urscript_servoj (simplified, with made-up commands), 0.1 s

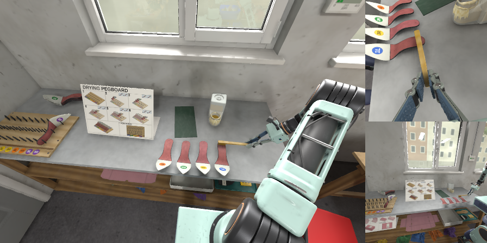R joints 34 66 -5 75 35 71 34, 488 -184 46, -3 63 -78, 100 -3 -6, 13. Torso joints 403. Base. Head 6 49. Camera -2 143 757, 66 7 -75, 10 -99 0
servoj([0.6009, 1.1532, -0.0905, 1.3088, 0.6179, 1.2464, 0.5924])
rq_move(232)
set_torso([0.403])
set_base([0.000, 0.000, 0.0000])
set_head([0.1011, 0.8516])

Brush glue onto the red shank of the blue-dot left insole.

servoj([0.6974, 1.0371, -0.0507, 1.5696, 0.6601, 1.0892, 0.3676])
rq_move(239)
set_base([0.000, 0.000, 0.0001])
set_head([0.0982, 0.8502])
